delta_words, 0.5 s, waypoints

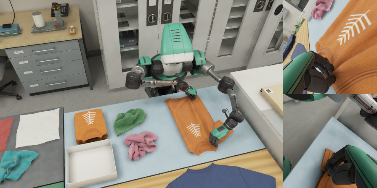R 352 1262 1211, 0 100 6, 97 -1 23, 0, tips 15 54 118, 22 55 124, 3 58 124, -12 54 122, -28 55 109. L 456 1261 809, 2 98 -22, 97 3 24, 0, tips 18 -43 122, 25 -58 124, 4 -57 124, -12 -53 121, -28 -55 109. Base. Camera 2077, 0 71 70, 100 1 0

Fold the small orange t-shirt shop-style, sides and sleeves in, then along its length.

R left 15 up 19 near 4 tipaway 0 open 1t505519488i498486493m501491497r500500500l500501500 L left 12 up 14 near 4 tipaway 0t502471483i496518492m501507497r500499500l500499500
